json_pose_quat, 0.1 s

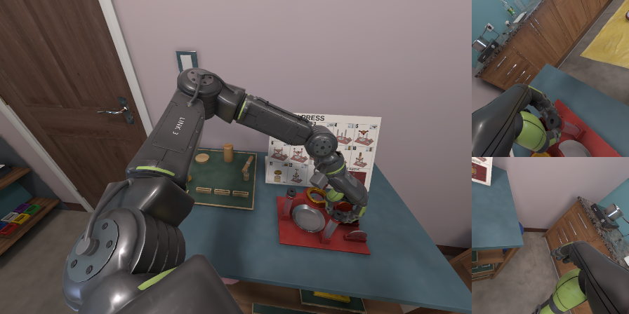R 423 -296 251, 0 0 -100, 100 0 0, 96, tips 15 -12 123, 21 106 124, 4 106 125, -13 107 122, -28 104 102. L 475 113 149, 0 0 -100, -41 91 0, 18, tips 15 -29 124, 24 -63 125, 6 -62 125, -10 -41 64, -21 -39 58. Base. Head 51 38. Camera 77 66 573, 50 61 -62, 77 -63 0
{"right": {"position": [0.423, -0.296, 0.251], "rotation": [0.001, -0.707, -0.707, 0.000], "gripper": 0.096, "thumb": [0.015, -0.012, 0.123], "index": [0.021, 0.106, 0.124], "middle": [0.004, 0.106, 0.125], "ring": [-0.013, 0.107, 0.122], "little": [-0.028, 0.104, 0.102]}, "left": {"position": [0.475, 0.113, 0.149], "rotation": [0.001, -0.208, 0.978, 0.000], "gripper": 0.018, "thumb": [0.015, -0.029, 0.124], "index": [0.024, -0.063, 0.125], "middle": [0.006, -0.062, 0.125], "ring": [-0.010, -0.041, 0.064], "little": [-0.021, -0.039, 0.058]}, "base": [0.000, 0.000, 0.000], "head": [0.886, 0.665]}

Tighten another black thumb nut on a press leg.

{"right": {"position": [0.423, -0.295, 0.251], "rotation": [0.002, -0.707, -0.707, 0.000]}, "left": {"position": [0.476, 0.114, 0.149], "rotation": [0.000, -0.118, 0.993, 0.000], "gripper": 0.002, "thumb": [0.017, -0.052, 0.116], "index": [0.022, -0.051, 0.121], "middle": [0.006, -0.050, 0.120], "ring": [-0.010, -0.041, 0.061], "little": [-0.020, -0.040, 0.055]}}
